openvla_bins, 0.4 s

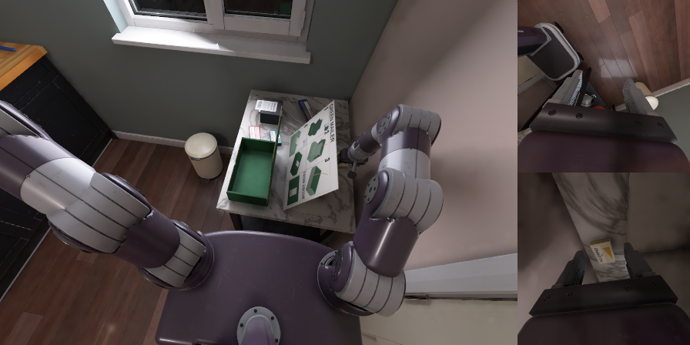R 383 -40 913, 9 24 97, -99 -10 11, 70. L -444 160 701, -4 53 84, -66 -65 38, 75. Base. Camera 1642, 0 -51 -86

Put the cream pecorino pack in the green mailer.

144 103 185 129 118 114 189 128 128 128 128 128 128 203 128 128 128
